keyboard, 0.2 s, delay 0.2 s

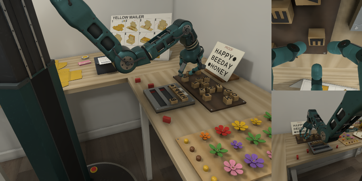R 207 408 873, -13 91 39, -97 -21 16, 38, tips 0 -28 152, 24 14 152, -24 14 152. Base. Camera 1317, -4 49 87, 100 9 0

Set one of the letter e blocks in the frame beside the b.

> f5 w1 x1 thumb 0 1 0
